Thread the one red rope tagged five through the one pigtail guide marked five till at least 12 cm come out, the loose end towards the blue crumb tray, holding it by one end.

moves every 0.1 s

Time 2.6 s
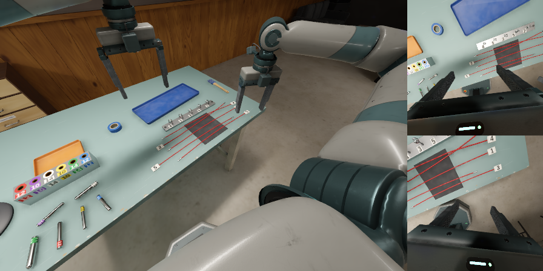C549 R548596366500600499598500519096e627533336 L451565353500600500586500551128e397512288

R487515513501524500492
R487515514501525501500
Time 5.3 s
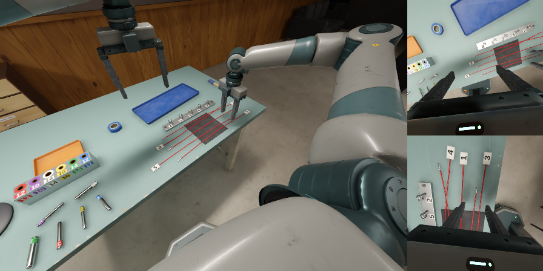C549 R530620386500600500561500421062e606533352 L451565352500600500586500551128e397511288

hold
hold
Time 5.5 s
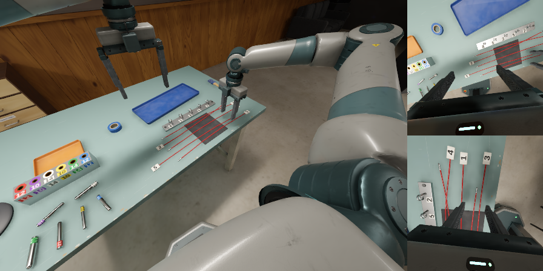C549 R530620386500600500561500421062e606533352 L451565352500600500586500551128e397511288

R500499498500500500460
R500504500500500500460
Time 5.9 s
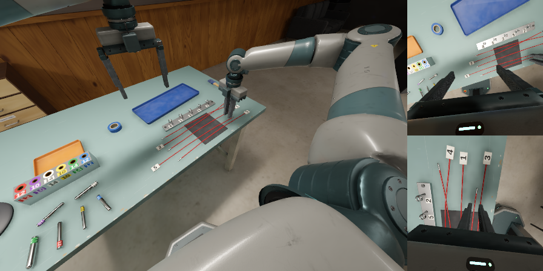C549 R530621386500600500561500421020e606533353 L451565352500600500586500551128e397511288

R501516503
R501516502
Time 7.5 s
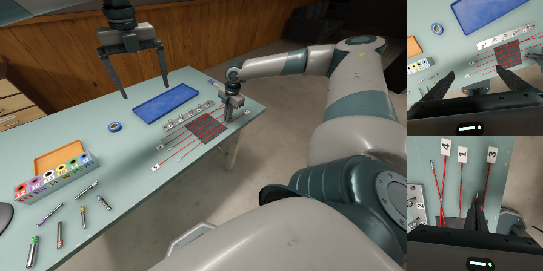C549 R530632388500600500562500421003e605539354 L451565353500600500586500551128e397511288

hold
hold
R500497499
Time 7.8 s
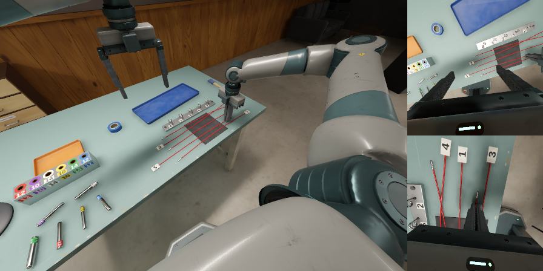C549 R531631388500600500562500421003e605539354 L451565352500600500586500551128e398511288

R499489498
R498478497
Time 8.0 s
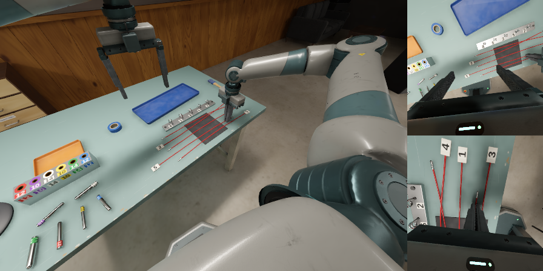C549 R531631388500600500562500421003e605539354 L451565352500600500586500551128e397511288

R494463495
R490450492
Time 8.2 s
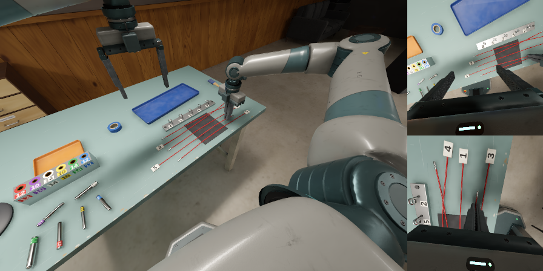C550 R530626387500600500562500421003e606538353 L451565352500600500586500551128e397511288

R486439489e494475499
R484433486
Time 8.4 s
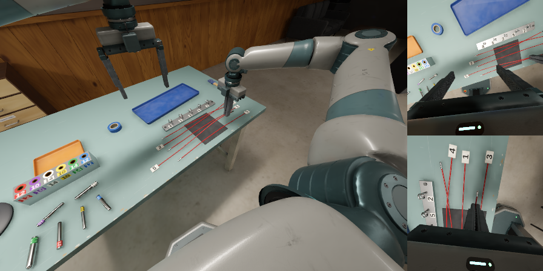C549 R529620386500600500562501421003e606535353 L451565352500600500586500551128e397511288

R482430485
R481430484499498499500
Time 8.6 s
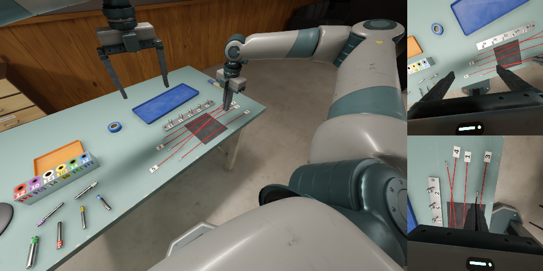C549 R526610384500600501562501421003e605530352 L451565352500600500586500551128e397511288

R479431482499496499500
R476431480500494500500e481467501
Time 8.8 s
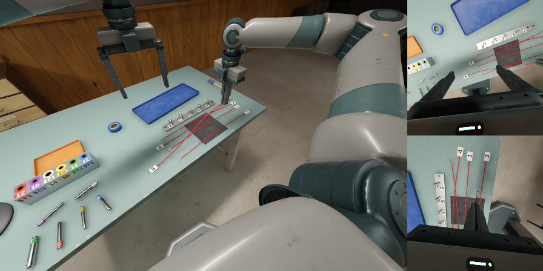C549 R522596381500600500563500422003e602525353 L451565352500600500586500551128e397511288

R474432478500492500500e479465500
R472433477500490500500e476464500
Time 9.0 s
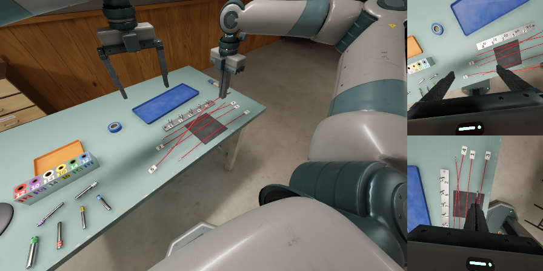C549 R519585378500600501566500425003e600520352 L451565352500600500586500551128e398511288

R471434477500489500500e472465500
R471437479499487500500e471467500
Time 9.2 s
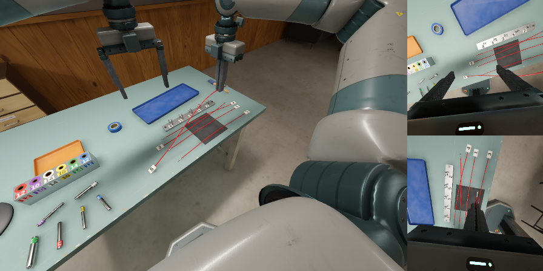C549 R515577376500600501569501428003e596514352 L451565352500600500586500551128e398511288

R474446486499483500500
R479458494500479500500
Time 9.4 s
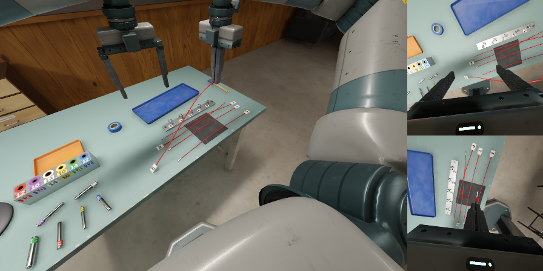C549 R510565372500600500576500435003e592509352 L451565353500600500586500551128e398511288

R485474504500477500500
R491487511500475500500
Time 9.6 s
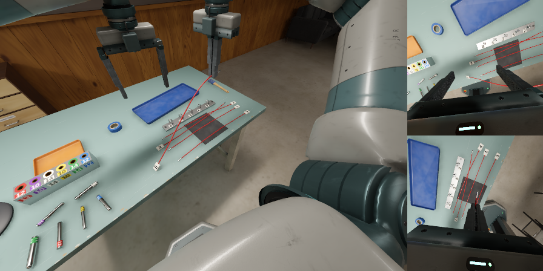C549 R507560372500600500583500445003e589507352 L451565353500600500586500551128e398511288

R494496515500475500500
R496499517500475500500
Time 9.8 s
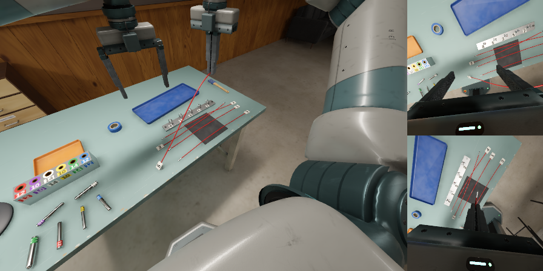C549 R506559375500600500590500457003e587507353 L451565353500600500586500551128e398511288

R496501518501475500500
R496501518501475500500
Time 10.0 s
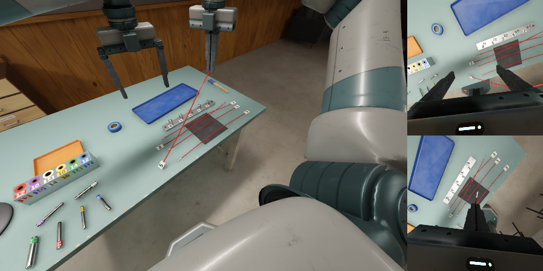C549 R505559378500600500595500470003e585509354 L451565352500600500586500551128e398511288

R496501518500475500500e490504506
R496500518500475500500
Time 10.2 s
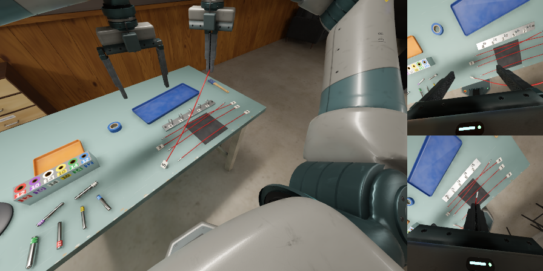C549 R505560381500600500599500483003e584510355 L451565352500600500586500551128e398511288

R496500518500475500500
R496501518501474500500
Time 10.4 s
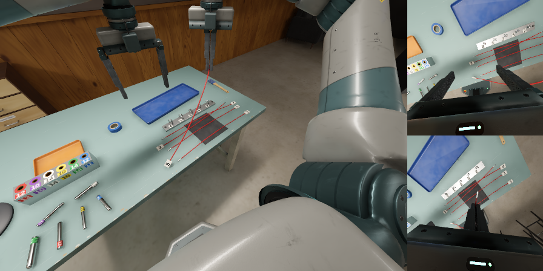C549 R504560384500600499600500497003e583510356 L451565352500600500586500551128e398511288

R496502518501474500500
R497502517501475499500
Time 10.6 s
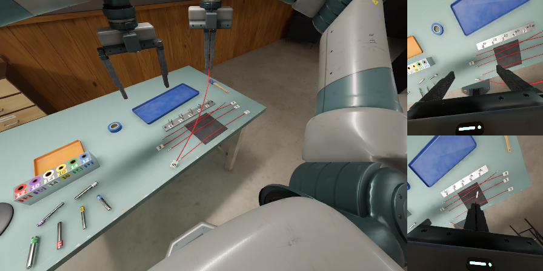C549 R503561387500600500599500512003e581511357 L451565352500600500586500551128e398511288

R498506517501475499500
R499511516500475500500
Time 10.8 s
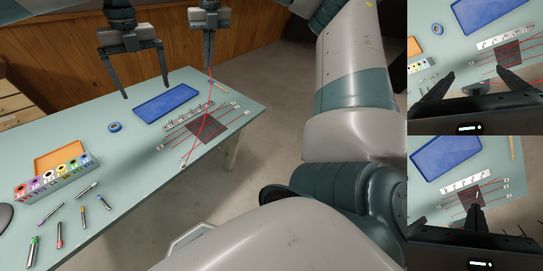C549 R503561390500600500597500525003e580512358 L451565352500600500586500551128e398511288

R502519516500475500500
R505528515500475500500
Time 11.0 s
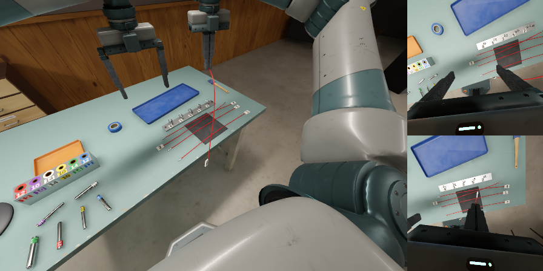C549 R503564393500600500592500538003e579514359 L452565352500600500586500551128e398511288

R508537515501475500500e504521506
R510546513501475500500e507524506
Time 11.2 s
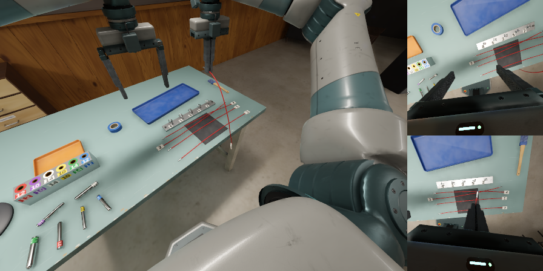C549 R504569395500600500586500551003e580518360 L452565352500600500586500551128e398511288

R512553512500475500500e510528505
R513559511500474500500e511530505
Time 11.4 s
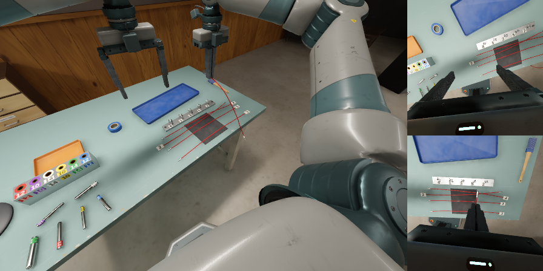C550 R505575397500600500581500559003e582522360 L452565352500600500586500551128e398511288

R513563510500474500500
R512566508500475500500
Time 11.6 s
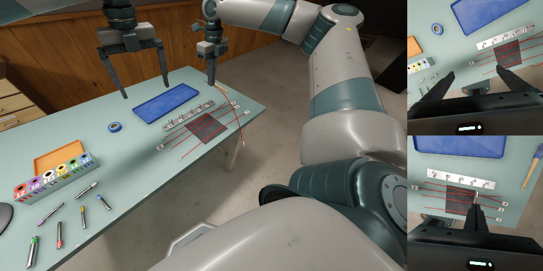C550 R508587400500600500569500573003e584526361 L452565352500600500586500551128e398511288

R511568507501475500500
R509569505501475500500
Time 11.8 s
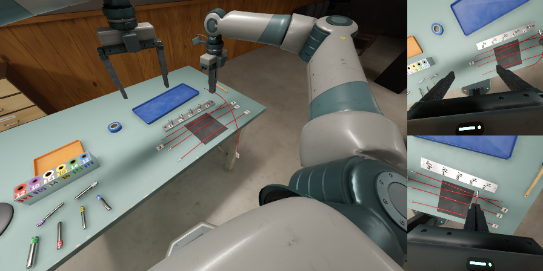C550 R510598401500600500558500581003e585532362 L451565352500600500586500551128e398511288

R506567504501477500500e502531504
R503563503500479500500e498526504
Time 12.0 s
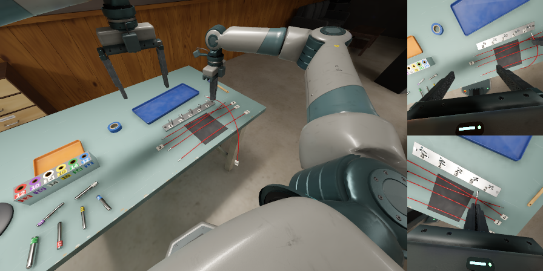C550 R511609402500600500547500588003e586537362 L451565352500600500586500551128e398511288

R498550504500485500500e492520505
R494537504e488517506
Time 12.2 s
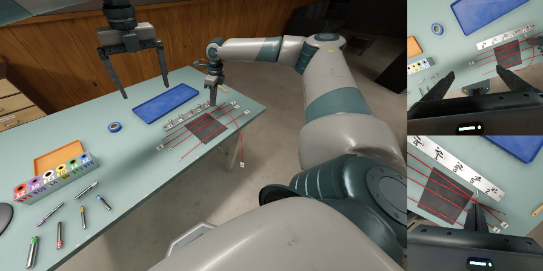C550 R511619403500600500538500593003e586541363 L451565352500600500586500551128e398511288

R494521502
hold
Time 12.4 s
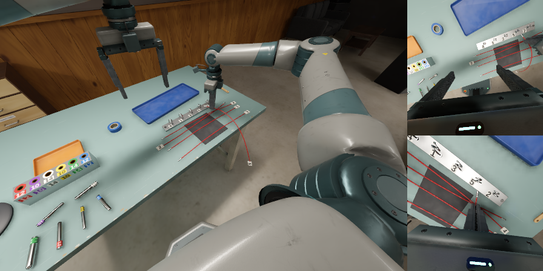C550 R510623403500600500535500594003e584543364 L451565352500600500586500551128e398511287

hold
R499500499
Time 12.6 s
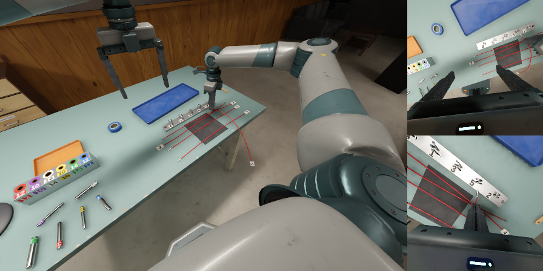C550 R510624404500600500535500594003e584543364 L451565352500600500586500551128e398511288

R499499499
hold
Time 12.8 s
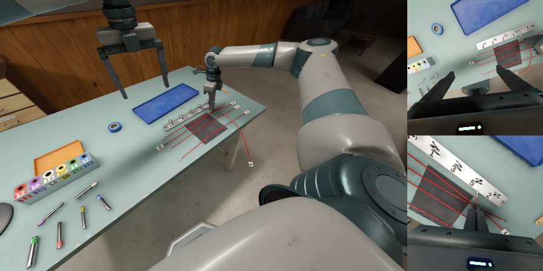C549 R510625404500600500535500594003e584543364 L451565352500600500586500551128e398511288

hold
hold
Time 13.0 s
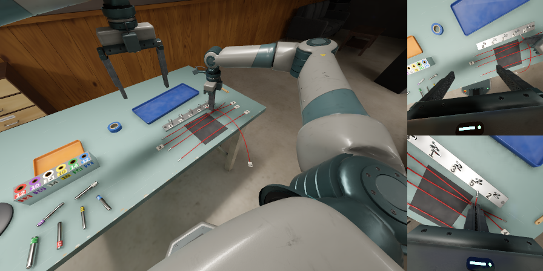C550 R509625404500600500535500594003e584543364 L451565352500600500586500551128e398511288

hold
hold
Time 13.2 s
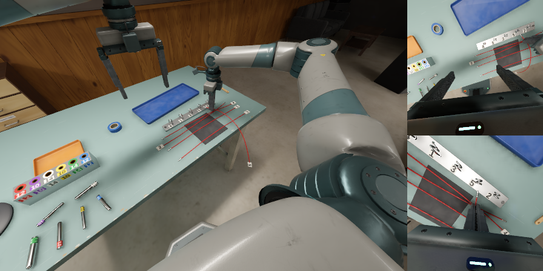C550 R509625404500600500535500594003e584543364 L451565352500600500586500551128e398511288

hold
hold
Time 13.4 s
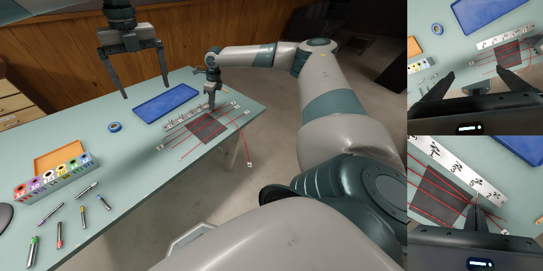C549 R509625404500600500535500594003e584543364 L451565352500600500586500551128e398511288

hold
R496498500
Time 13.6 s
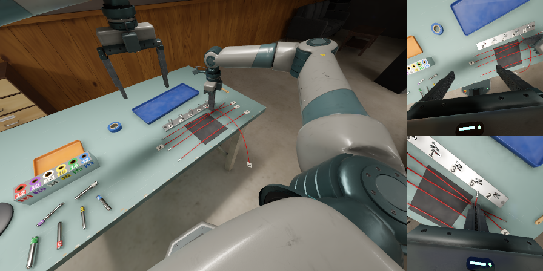C550 R509625404500600500535500594003e584543364 L451565352500600500586500551128e398511288

R491498502
R487498503
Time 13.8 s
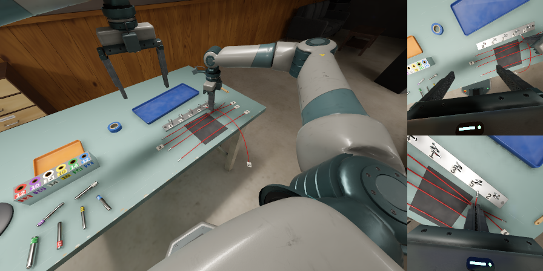C549 R509624404500600500535500594003e583543364 L451565352500600500586500551128e398511288

R484498504
R483499505
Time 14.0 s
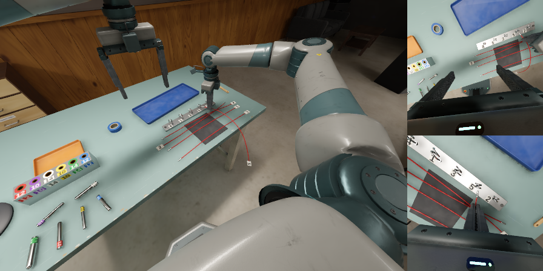C550 R506624405500600500535500594003e580543365 L451565352500600500586500551128e398511288

R483499505
R483499505
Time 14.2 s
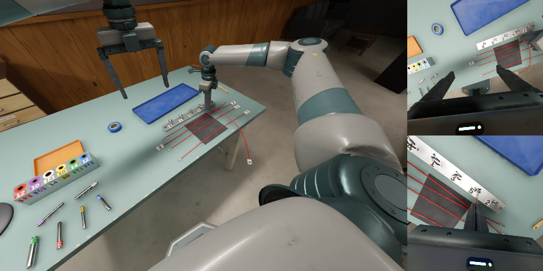C550 R504624406500600500535500594003e578543366 L451565352500600500586500551128e398511288

R483499505
R483499505
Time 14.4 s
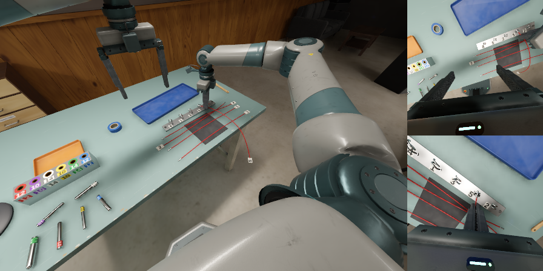C550 R501624407500600500535500594003e575544366 L452565352500600500586500551128e398511288

R484499504
R488498503501499500500
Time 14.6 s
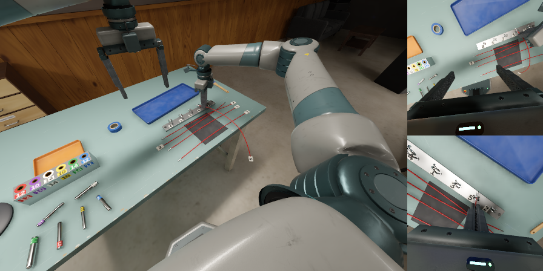C550 R498624408500600500535500594003e572544367 L452565352500600500586500551128e398511288

hold
hold
